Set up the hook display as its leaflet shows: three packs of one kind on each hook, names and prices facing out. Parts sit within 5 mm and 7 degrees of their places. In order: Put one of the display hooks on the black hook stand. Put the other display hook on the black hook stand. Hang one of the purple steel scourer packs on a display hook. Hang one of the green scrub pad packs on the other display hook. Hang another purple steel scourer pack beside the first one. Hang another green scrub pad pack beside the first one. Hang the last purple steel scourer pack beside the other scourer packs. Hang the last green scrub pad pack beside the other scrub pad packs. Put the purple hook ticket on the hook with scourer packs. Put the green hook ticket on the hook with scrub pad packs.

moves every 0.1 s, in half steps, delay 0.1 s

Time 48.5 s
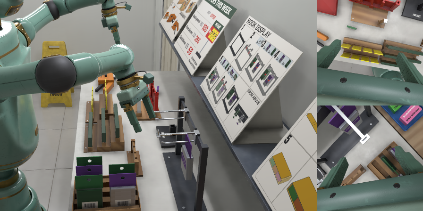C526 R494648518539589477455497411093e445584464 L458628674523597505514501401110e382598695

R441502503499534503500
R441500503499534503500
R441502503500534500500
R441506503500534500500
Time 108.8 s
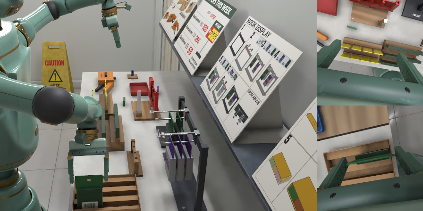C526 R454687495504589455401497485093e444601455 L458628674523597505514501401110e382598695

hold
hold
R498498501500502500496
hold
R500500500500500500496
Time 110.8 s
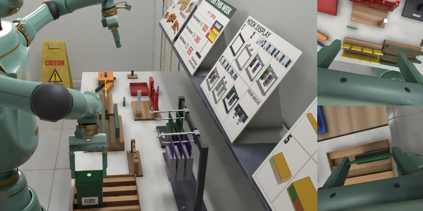C526 R454681495504589456401497486083e443597455 L458628674523597505514501401110e382598695

R499464503500498500500
R500462506
R504460509500498500500
R506460511
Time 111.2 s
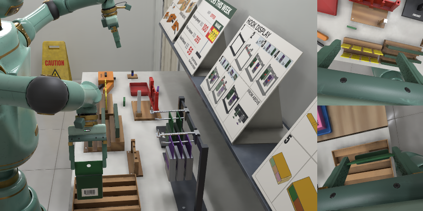C526 R455673497504590456401497484083e441592454 L458628674523597505514501401110e382598695

R507462512500496500500
R510464515500492500500
R514474525498484501500
R518482536500476500500
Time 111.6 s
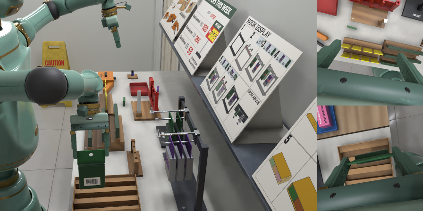C526 R457665500507589456403497478083e442587457 L458628674523597505514502401110e382598695

R523488545500470500500
R527492548500468500500
R525494548500466500500
R525494548502464499500
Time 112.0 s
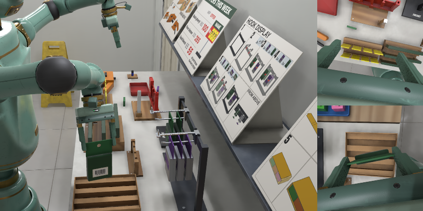C526 R463663511517589458411496455083e446585465 L458628674523597505514502401110e382598695

R525494548502466499500
R525496548500466500500
R525496550500466500500
R524494551502464499500
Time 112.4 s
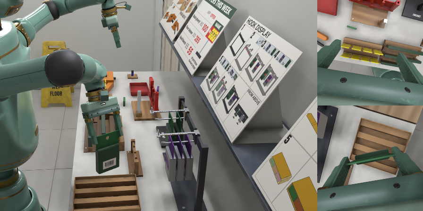C526 R468663521527589464426496433083e449583473 L458628674523597505514502401110e382598695

R525494548502464499500
R526496546500466500500
R527498543500466500500
R528498541502464499500
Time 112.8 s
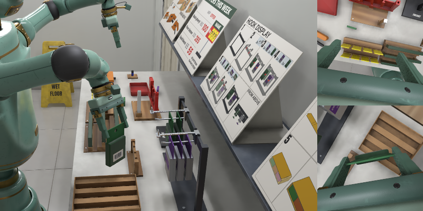C526 R474662531535590473446496416083e451582479 L458628674523597505514502401110e382598695

R527498539502464499500
R529500538502466499500
R529502538500466500500
R529504538500466500500
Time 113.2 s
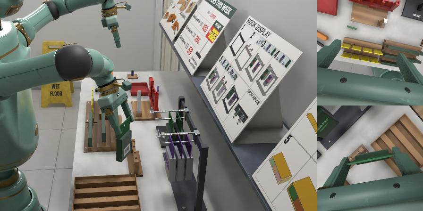C526 R481662540541590483470496405083e452583481 L458628674523597505514502401110e382598695

R529502538502466499500
R529500538501464497500
R527500539501464497500
R527502537500468500500
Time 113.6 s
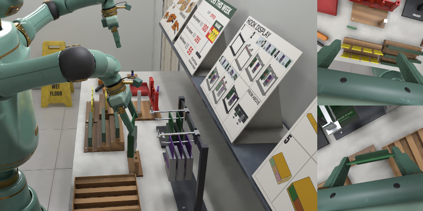C526 R488663549545589495496496400083e453585484 L458628674523597505514501401110e382598695

R530500534500472500500
R531500527502478499500
R532502518502486499500
R536502510500492500500
